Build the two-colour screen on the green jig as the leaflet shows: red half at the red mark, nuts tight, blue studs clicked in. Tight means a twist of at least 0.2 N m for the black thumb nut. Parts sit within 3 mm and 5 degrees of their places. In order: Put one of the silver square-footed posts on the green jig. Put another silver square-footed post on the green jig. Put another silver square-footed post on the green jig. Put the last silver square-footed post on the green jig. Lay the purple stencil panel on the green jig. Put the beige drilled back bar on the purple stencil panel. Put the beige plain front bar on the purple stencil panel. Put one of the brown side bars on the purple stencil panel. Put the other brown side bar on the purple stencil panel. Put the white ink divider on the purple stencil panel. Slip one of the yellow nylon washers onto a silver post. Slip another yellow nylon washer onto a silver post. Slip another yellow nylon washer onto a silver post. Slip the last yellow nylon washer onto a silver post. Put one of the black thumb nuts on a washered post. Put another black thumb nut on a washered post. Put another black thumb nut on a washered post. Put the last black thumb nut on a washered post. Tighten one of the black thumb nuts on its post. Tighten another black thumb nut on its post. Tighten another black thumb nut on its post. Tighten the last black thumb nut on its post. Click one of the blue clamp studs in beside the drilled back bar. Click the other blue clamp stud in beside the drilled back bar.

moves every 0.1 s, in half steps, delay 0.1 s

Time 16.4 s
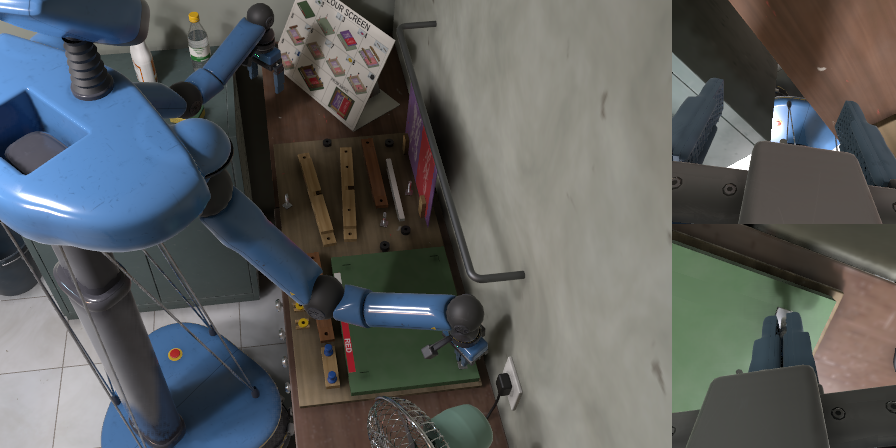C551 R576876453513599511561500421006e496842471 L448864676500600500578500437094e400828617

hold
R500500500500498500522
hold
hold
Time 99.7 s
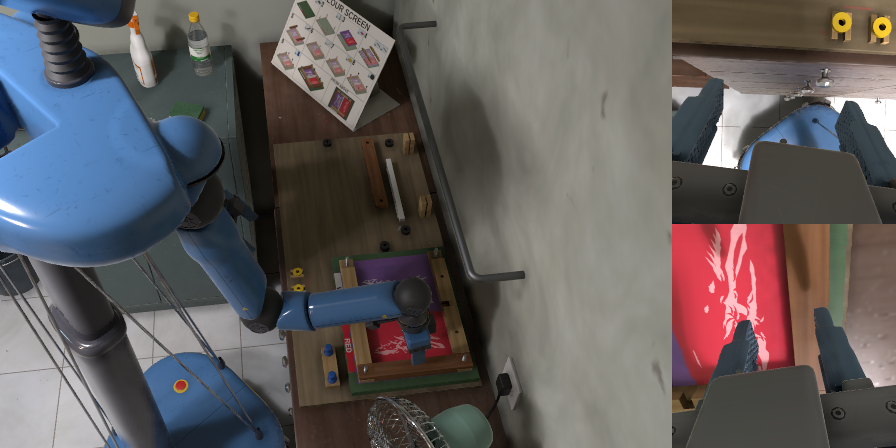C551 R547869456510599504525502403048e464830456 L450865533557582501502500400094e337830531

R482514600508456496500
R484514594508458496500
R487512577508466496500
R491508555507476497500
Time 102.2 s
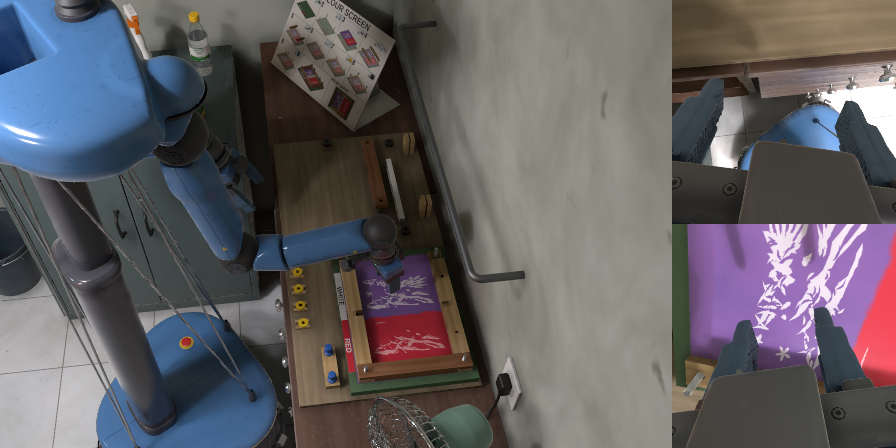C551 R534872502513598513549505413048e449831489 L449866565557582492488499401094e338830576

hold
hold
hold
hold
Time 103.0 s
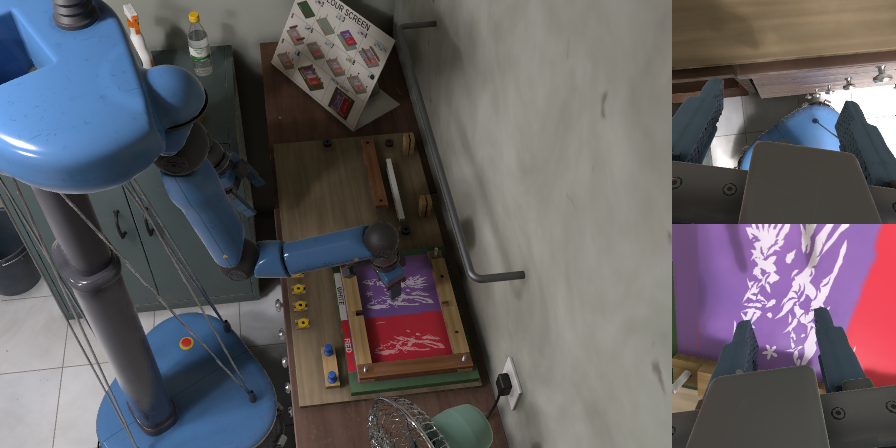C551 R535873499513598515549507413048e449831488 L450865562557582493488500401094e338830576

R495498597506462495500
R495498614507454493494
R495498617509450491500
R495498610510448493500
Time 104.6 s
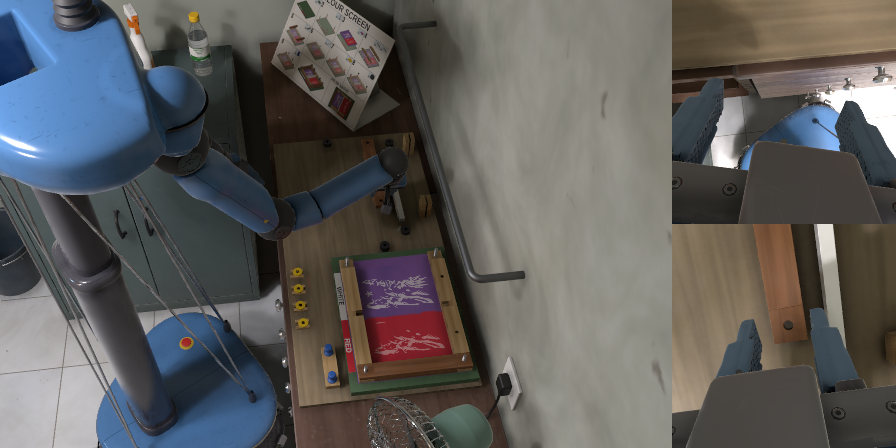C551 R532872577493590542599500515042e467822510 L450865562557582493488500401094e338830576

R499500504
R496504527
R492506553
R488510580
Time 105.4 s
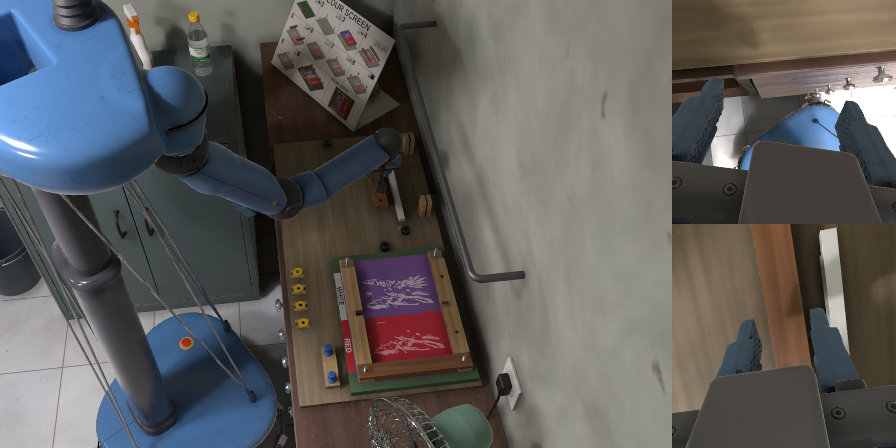C551 R529875598493591542599501515042e472816522 L450865562557582493488500401094e338830576

R497520522
R498524506
R500524500
R501524498
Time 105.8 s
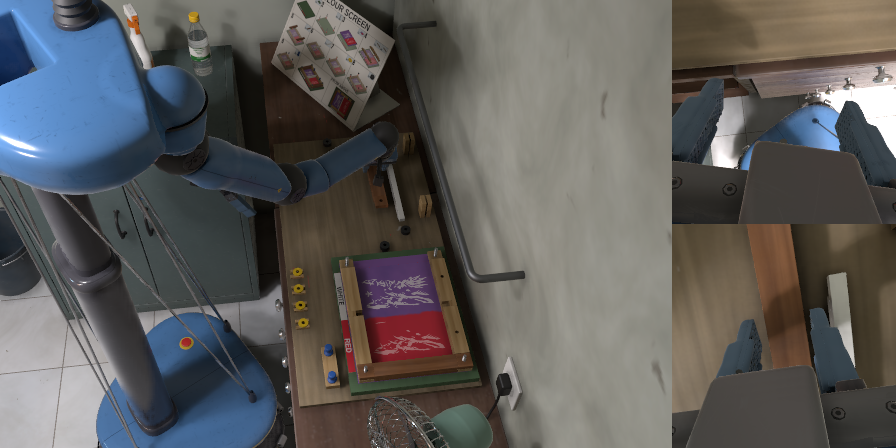C551 R527879605493591542599501515042e473812528 L450865562557582493488500401094e338830576

R500522500
R500514500
hold
hold
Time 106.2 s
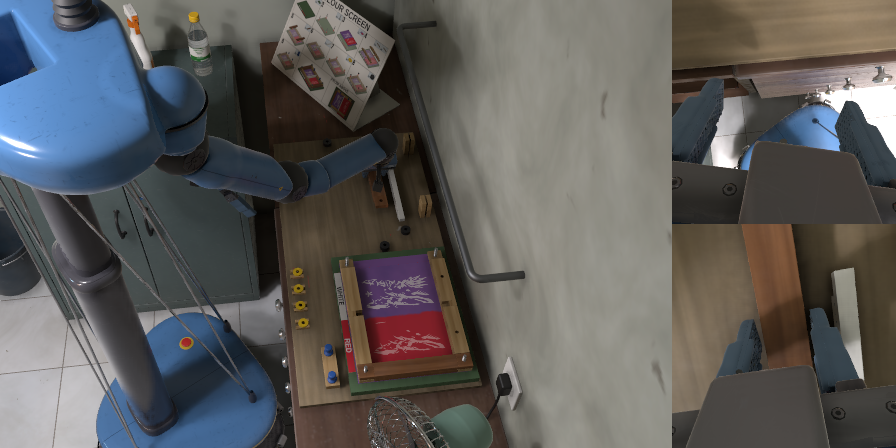C551 R527884605493591542599501515042e474811528 L450865562557582493488500401094e338830576

R500498500498500499484
hold
hold
hold
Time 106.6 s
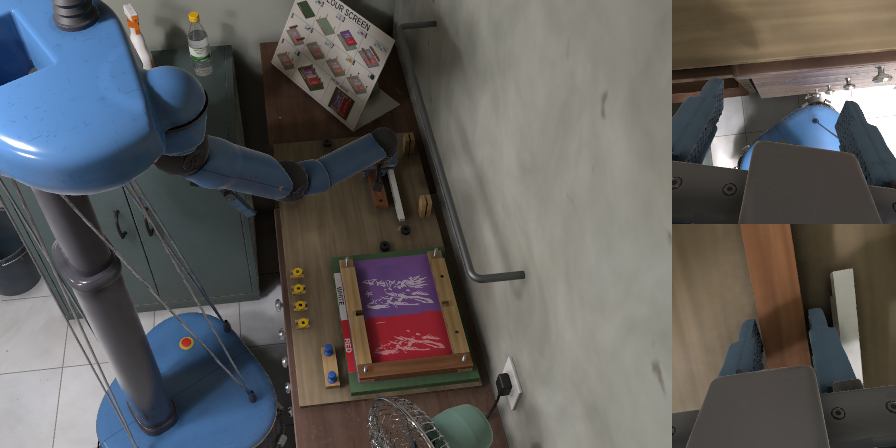C551 R528884605494591541599500515034e474811529 L450865562557582493488500401094e338830576

hold
R498500499500500500492
hold
hold
R501474498500502500500
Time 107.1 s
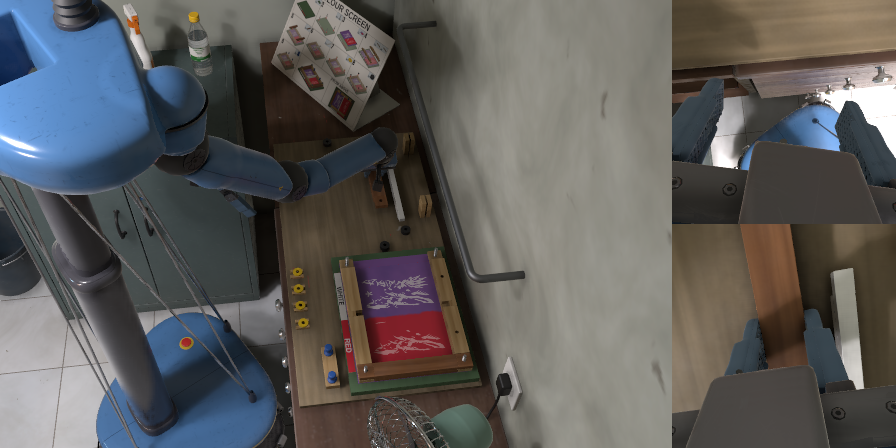C551 R528884605494591541599500515033e474811528 L450865562557582493488500401094e338830576

R501450491500506500500
R507450463500520500500
R510464434502538501500
R512476418502548501500
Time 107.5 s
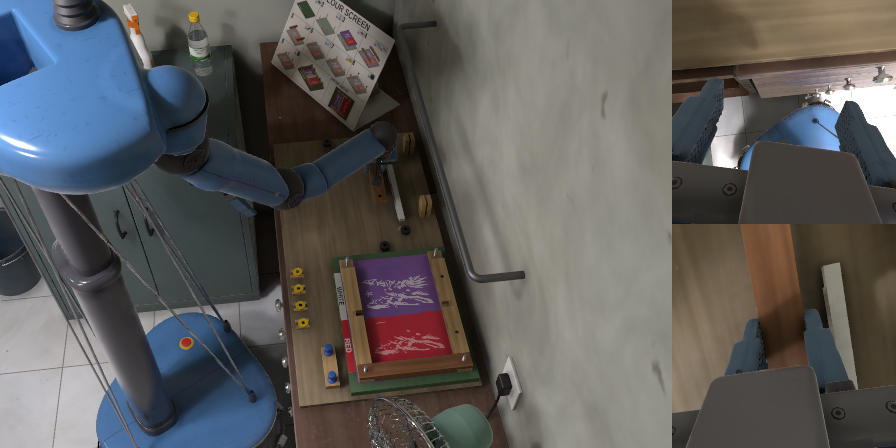C551 R528876602497591541600500508033e471815524 L450865563557582493488500401094e338830576

R514486412500550500500
R515490413500550500500
R515490413500550500500
R514490412500550500500
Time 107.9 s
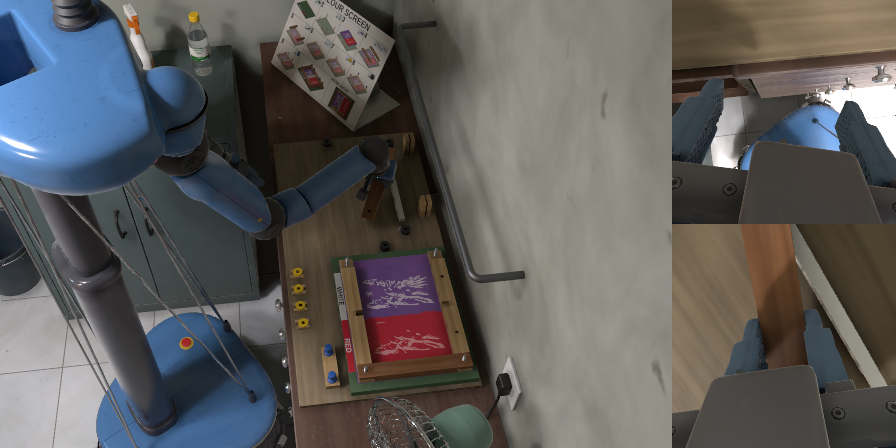C551 R531872583512591541596500471033e461825511 L450865562557582493488500401094e338830576

R515490410500552500500
R515490410500552500500
R513490409498550499500
R513490409498550499500
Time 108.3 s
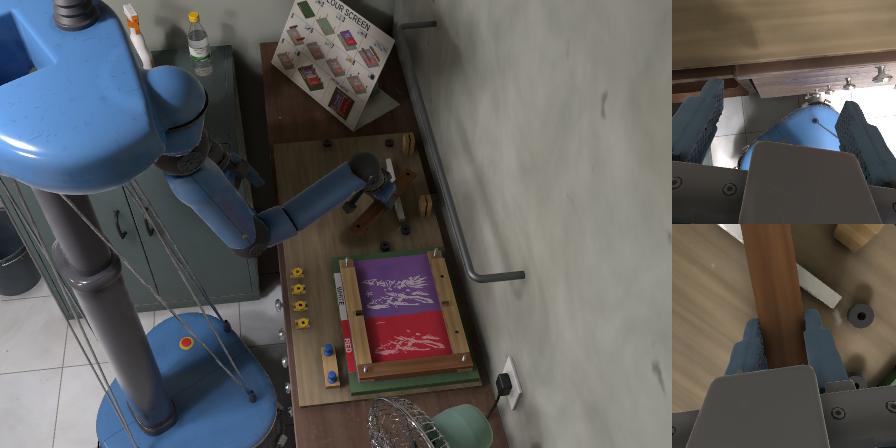C551 R534870564527590533577501437033e452830502 L450865562557582493488500401094e338830576

R513490409500550500500
R513490409500550500500
R512490410499552502500
R511490412499550502500
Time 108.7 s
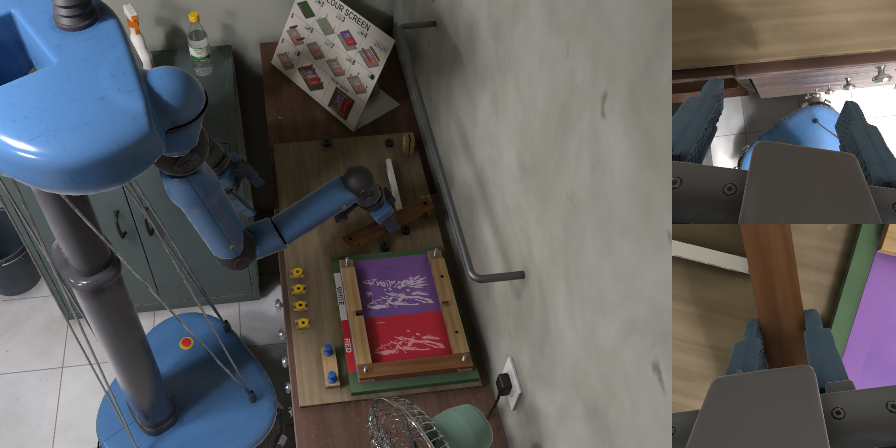C551 R537868543537590521548500412033e445832496 L450865562557582493488500401094e338830576

R510492417498546499500
R506508440498532499500
R503522468500518500500
R502518487500508500500
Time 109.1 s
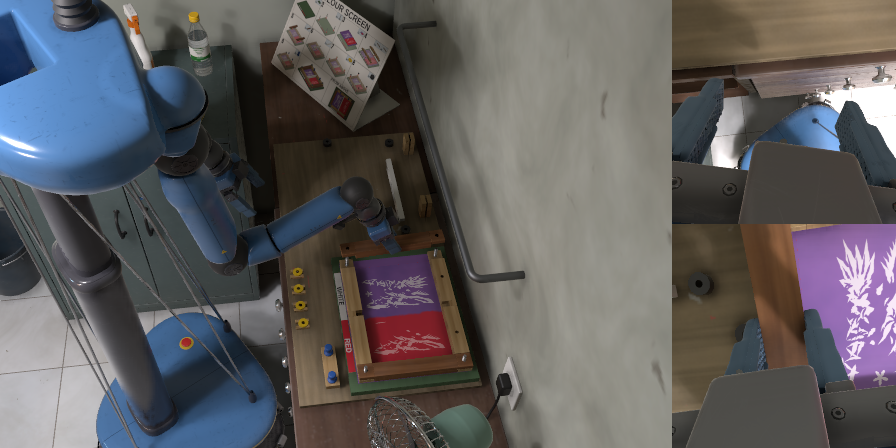C551 R538867526542591508517500402033e442832493 L450865562557582493488500401094e338830576

hold
hold
hold
hold
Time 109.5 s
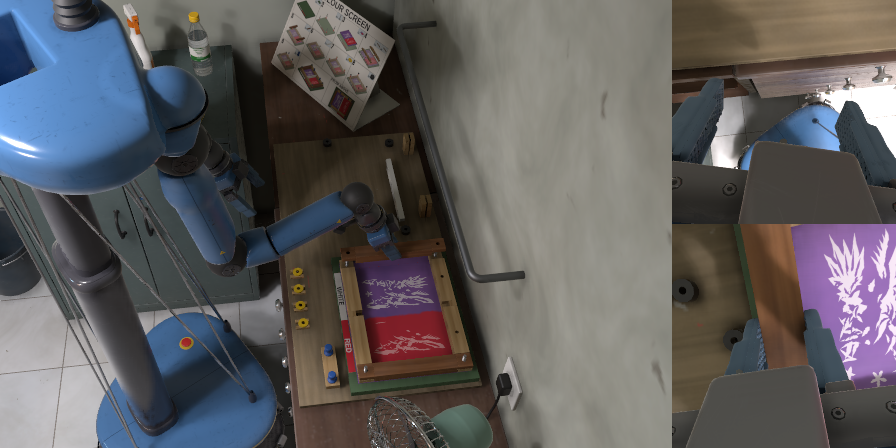C551 R539870525542591506514500401033e441832492 L450865562557582493488500401094e338830576

hold
R498502499
R498506499
R498514499499500502500
R499518502
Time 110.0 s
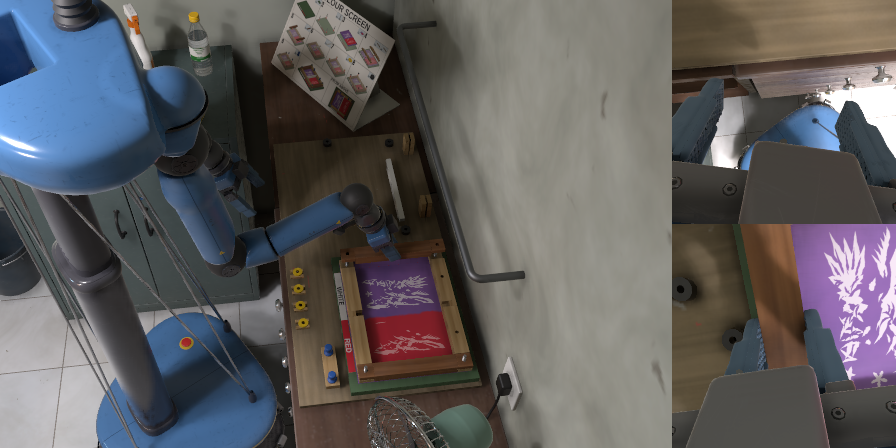C551 R539871524542591506514500401033e441832492 L450865562557582493488500401094e338830576

R499512502
hold
hold
hold
R500514500
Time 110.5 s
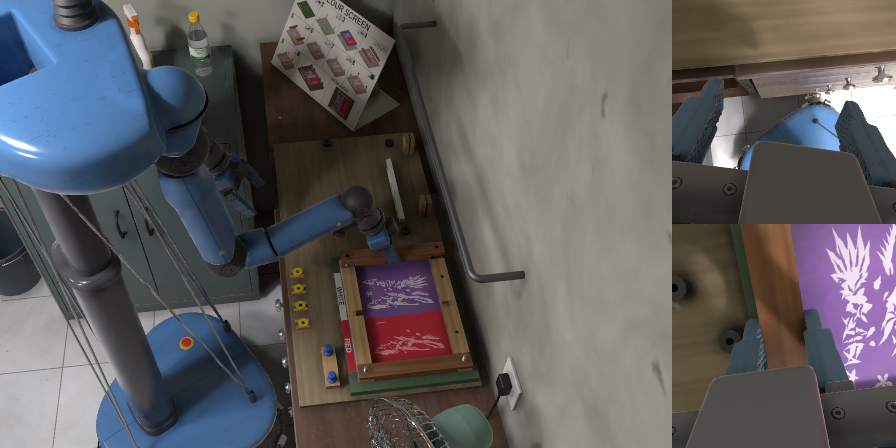C551 R538873525541591506514500401033e441832492 L450865562557582493488500401094e338830576

R500528500
R500528500
R500520500501500498515
R500510500
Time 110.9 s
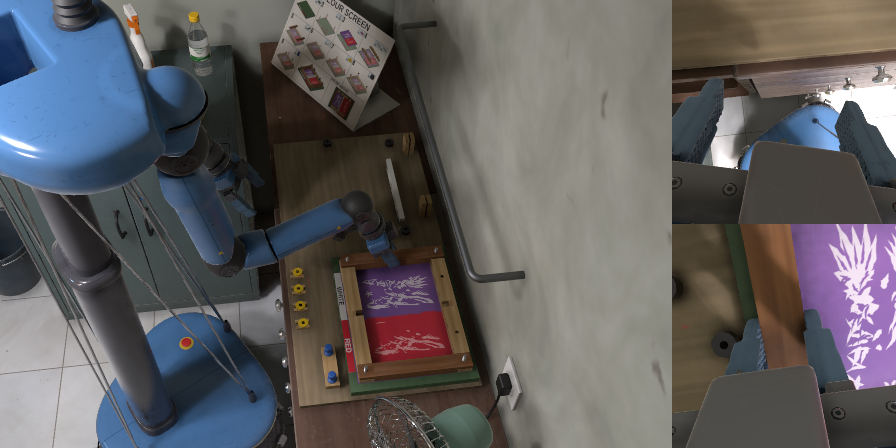C551 R539878525541591506514500401033e441833492 L450865562557582493488500401094e338830576

R500502500500500500500
R500500500
hold
hold
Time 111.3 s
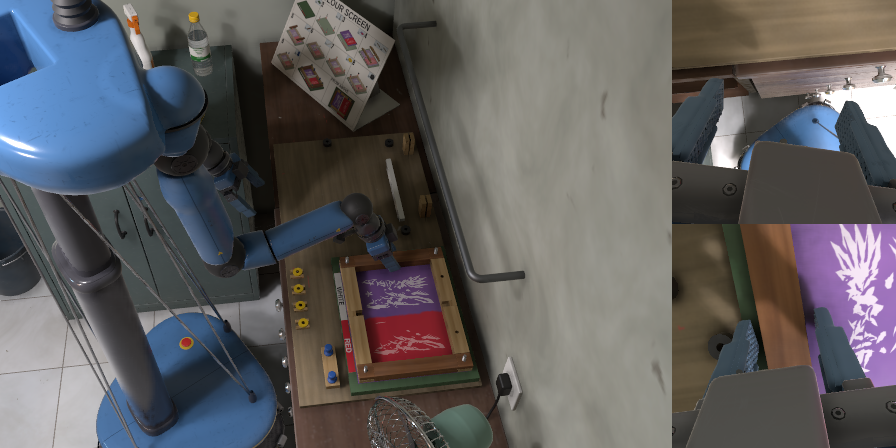C551 R538879525541591506514500401048e440833492 L450865562557582493488500401094e338830576

R500494500
R500470503500496500500
R502450511500488500500
R507460532500464500500
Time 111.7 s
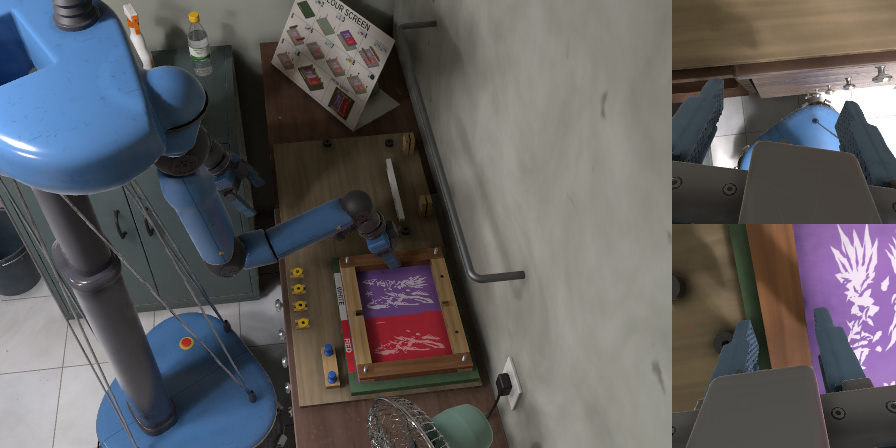C551 R539875525541591507516500401048e441833492 L450865562557582493488500401094e338830576

R512482553500440500486
R513496561500428500500
R513502561500428500500
R513502561500428500500
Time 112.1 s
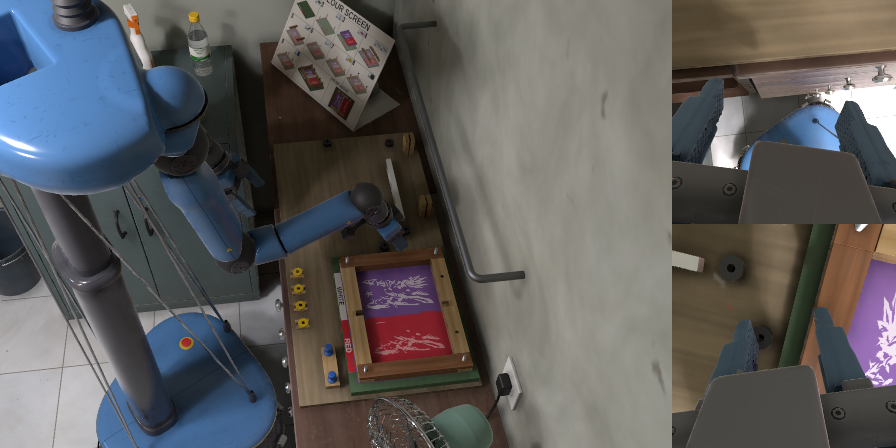C551 R541871537534591524558500418048e446832494 L450865562557582493488500401094e338830576

R511500560500428500500
R510500559501428498500
R507500559502426501500
R508500557500428500500
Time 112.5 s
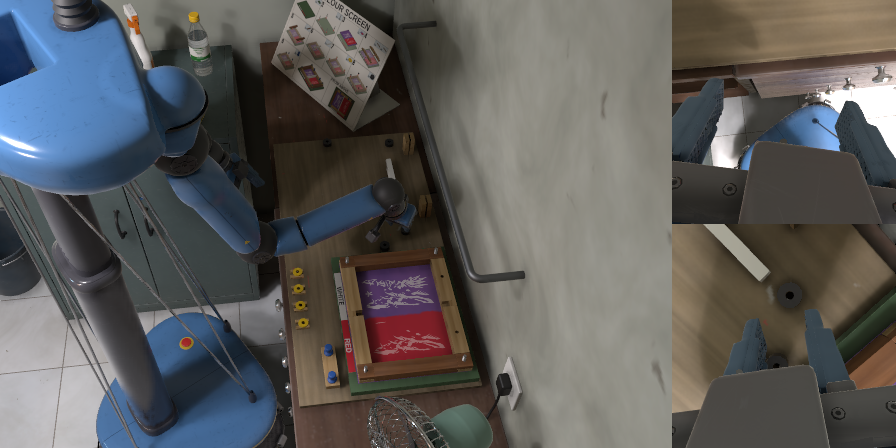C551 R544872550517591539592500461034e458828498 L450865562557582493488500401094e338830576

R508500555501430498500
R506500543500442500500
R505498531500458500500
R501498516500478500500
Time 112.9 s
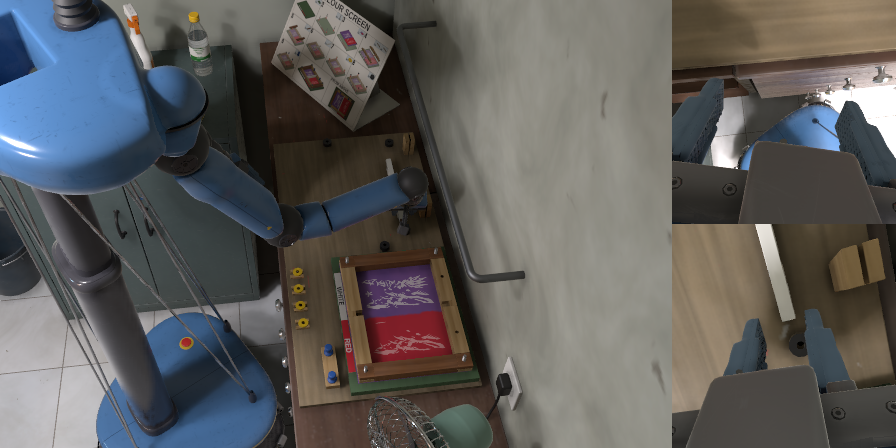C551 R545872561497591542600500508034e472821505 L450865562557582493488500401094e338830576

R499498504
hold
hold
R498504520
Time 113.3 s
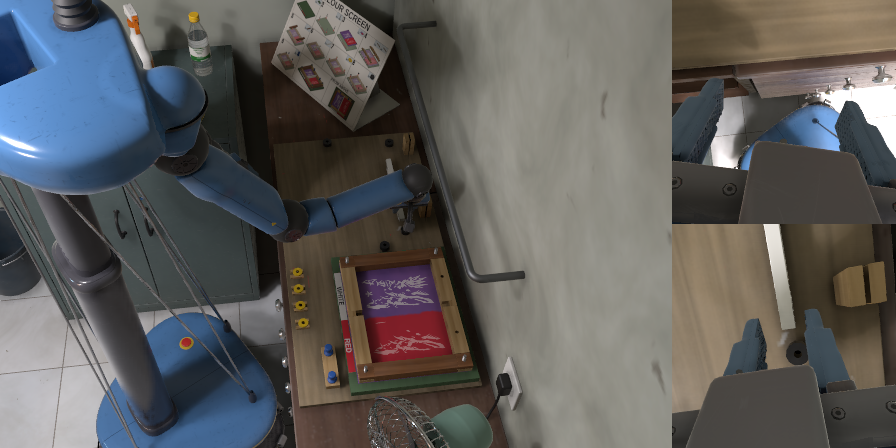C551 R545872562494591542599500514034e475819507 L450865562557582493488500401094e338830576

R495508545
R490510569
R488510582
R487510587
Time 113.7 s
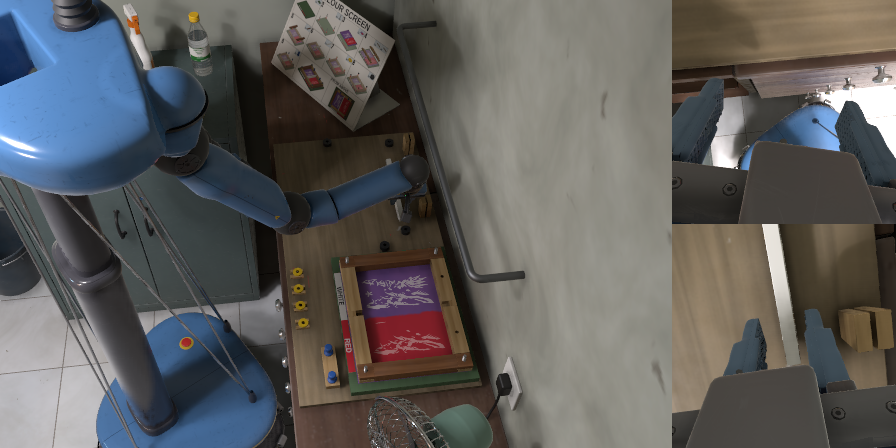C551 R544874573494591542599500514034e476817511 L450865562557582493488500401094e338830576

R488514582
R491522557
R495532531
R499538512
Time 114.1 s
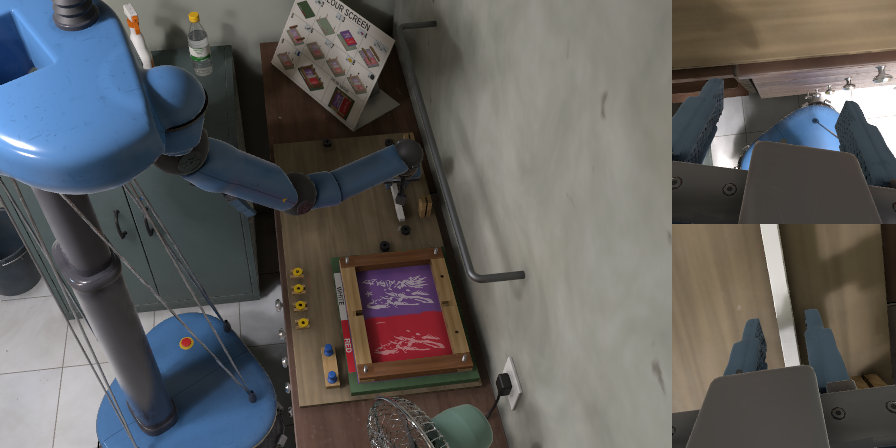C551 R542878588494591541599500514034e479812520 L450865563557582493488500401094e338830576

R500536503
R501522498
hold
hold
